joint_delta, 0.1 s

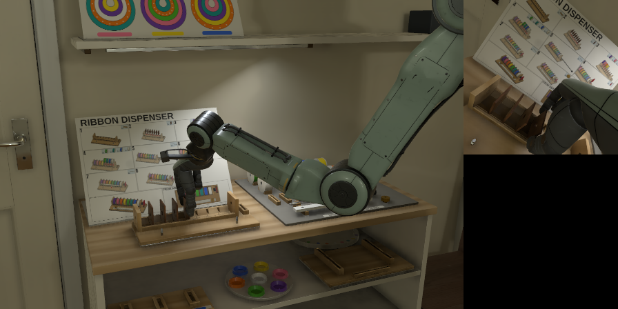R joints -25 21 90 -25 -83 41, 671 192 60, 1 -1 -100, 95 -33 1, 34, tips 19 20 149, 19 91 150, 8 54 76, -13 52 68. Torso joints 672. Base. Camera -320 851 542, 74 -61 -28, -64 -77 0

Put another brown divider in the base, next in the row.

R500500500500500500501t500499500i500500500m500499505r500498504 B500500500
